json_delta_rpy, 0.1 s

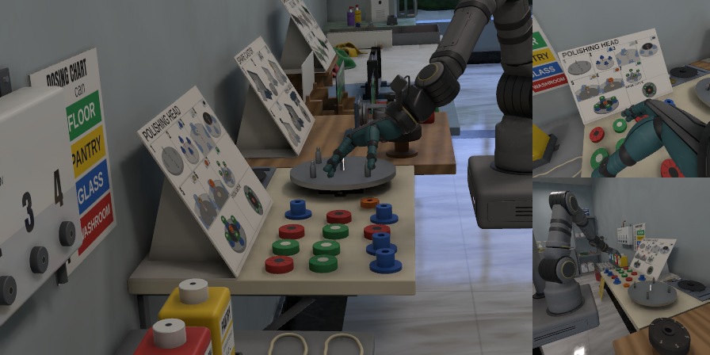R 411 383 161, 35 72 -60, 79 -57 -22, 81, tips 13 -10 103, 18 89 104, 3 90 105. Base. Camera 309 1897 581, 16 -95 -27, -99 -15 -6

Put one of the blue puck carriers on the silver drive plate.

{"arm": {"position": {"x": -11.5, "y": 6.1, "z": -7.5}, "rotation": {"roll": -3.1, "pitch": -0.2, "yaw": 0.5}}}
